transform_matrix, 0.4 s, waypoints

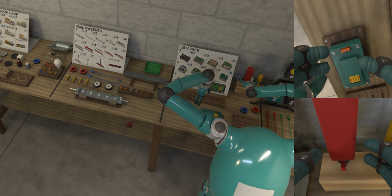R 654 8 152, 92 -4 -40, -5 -100 -1, 58, tips 0 -38 146, 12 37 147, -12 37 147. L 345 324 172, 0 0 -100, 93 -36 0, 33, tips 0 26 129, 12 -24 131, -12 -24 131. Base. Camera -832 481 1485, 64 10 -76, 23 -97 6
right matrix: 0.396 -0.049 0.917 0.654 -0.026 -0.999 -0.042 0.008 0.918 -0.007 -0.396 0.152; gripper: 0.058; thumb: 0.000 -0.038 0.146; index: 0.012 0.037 0.147; middle: -0.012 0.037 0.147
left matrix: 0.361 0.932 0.004 0.345 0.932 -0.361 0.003 0.324 0.004 0.003 -1.000 0.172; gripper: 0.033; thumb: 0.000 0.026 0.129; index: 0.012 -0.024 0.131; middle: -0.012 -0.024 0.131
base: 0.000 0.000 0.000

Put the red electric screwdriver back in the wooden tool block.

right matrix: 0.395 -0.049 0.917 0.578 -0.026 -0.999 -0.042 0.010 0.918 -0.007 -0.396 0.176; thumb: 0.000 -0.038 0.145
left gripper: 0.034
